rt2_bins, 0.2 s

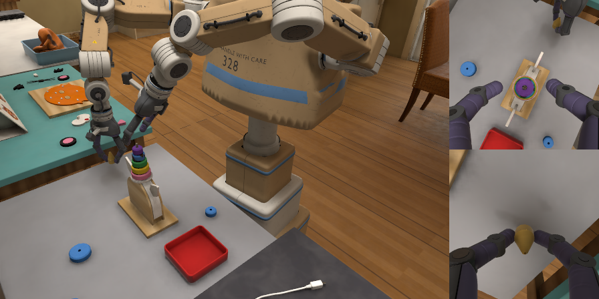R 404 -298 80, 0 0 -100, 42 -91 0, 18, tips 0 -17 146, 0 17 147. L 439 -90 267, 16 -47 -87, -95 -32 0, 50, tips 0 34 146, 0 -33 147. Base. Camera 858 548 704, -64 -54 -55, -65 76 1

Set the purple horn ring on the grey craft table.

0 128 128 128 128 128 128 248 128 128 128 128 128 128 128 128 120 128 128 128 154 128 128 128 128 128 128 128 128 128
